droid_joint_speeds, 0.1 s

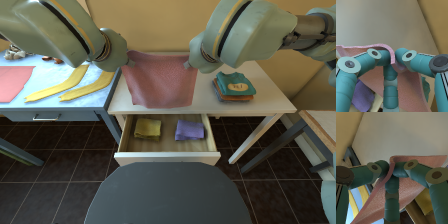R joints 107 29 -77 132 109 -133 -36, 503 -91 1085, 81 2 -59, -59 0 -81, 3, tips 0 -12 145, 7 4 144, -7 4 143. L joints 130 38 -105 136 93 -98 -50, 505 140 1090, 82 -2 -57, 57 -1 82, 1, tips 0 12 146, 6 -4 145, -5 -5 144. Torso joints 261. Base. Head 0 49. Camera 103 0 1294, 66 0 -75, 0 -100 0

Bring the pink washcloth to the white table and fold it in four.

[0.00, 0.00, 0.00, 0.00, 0.00, 0.00, 0.00, 1.00, 0.000, 0.000, 0.000, 0.000, 0.000, 0.000, 0.000, 0.000, 0.000, -0.01, -0.01, -0.01, 0.00, -0.03, -0.02, 0.04, 1.00, 0.000, 0.000, 0.000, 0.000, 0.000, 0.000, 0.000, 0.000, 0.000, 0.000, 0.000, 0.000, 0.00, 0.00, 0.00]
